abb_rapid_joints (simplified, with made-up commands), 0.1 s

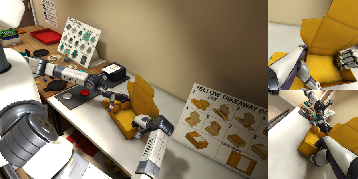R joints 34 35 -40 93 88 -69 -57, 508 -98 832, 1 24 -97, 6 97 24, 4, tips 15 38 122, 21 57 124, 5 58 123, -12 59 120, -27 60 109. L joints 39 49 -64 107 48 -30 84, 529 66 846, -5 -81 -58, -98 -7 18, 96, tips 14 37 106, 21 -130 107, 4 -131 108, -12 -131 104, -30 -124 85. Torso joints 683. Base. Camera 72 -609 1575, 50 64 -59, 81 -58 6
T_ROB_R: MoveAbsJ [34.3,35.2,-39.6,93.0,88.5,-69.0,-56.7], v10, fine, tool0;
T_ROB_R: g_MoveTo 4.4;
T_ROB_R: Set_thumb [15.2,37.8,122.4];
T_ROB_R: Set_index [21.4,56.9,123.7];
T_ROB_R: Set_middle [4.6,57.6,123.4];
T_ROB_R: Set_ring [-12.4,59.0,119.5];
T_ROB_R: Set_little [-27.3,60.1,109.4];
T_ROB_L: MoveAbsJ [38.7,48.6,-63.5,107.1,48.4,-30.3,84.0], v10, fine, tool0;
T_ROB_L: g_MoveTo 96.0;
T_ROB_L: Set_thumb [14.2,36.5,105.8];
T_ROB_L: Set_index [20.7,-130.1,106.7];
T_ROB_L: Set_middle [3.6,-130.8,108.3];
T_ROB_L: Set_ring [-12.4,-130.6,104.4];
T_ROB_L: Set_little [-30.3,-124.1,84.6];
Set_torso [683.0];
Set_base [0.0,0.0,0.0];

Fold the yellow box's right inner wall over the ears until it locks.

T_ROB_R: MoveAbsJ [39.0,34.0,-45.0,94.5,80.0,-72.3,-47.7], v300, fine, tool0;
T_ROB_R: g_MoveTo 0.0;
T_ROB_R: Set_thumb [16.2,48.8,119.4];
T_ROB_R: Set_index [20.4,52.9,122.7];
T_ROB_R: Set_middle [4.6,56.6,123.4];
T_ROB_R: Set_ring [-12.3,57.2,118.8];
T_ROB_R: Set_little [-26.6,57.5,108.7];
T_ROB_L: MoveAbsJ [46.0,49.2,-70.6,103.0,62.9,-27.6,73.6], v300, fine, tool0;
T_ROB_L: Set_thumb [8.9,33.4,108.1];
T_ROB_L: Set_index [20.9,-128.1,107.8];
T_ROB_L: Set_middle [3.6,-130.8,108.0];
T_ROB_L: Set_ring [-12.5,-131.3,104.1];
T_ROB_L: Set_little [-30.4,-125.7,83.7];
Set_torso [684.4];
Set_base [-0.1,-0.1,0.0];
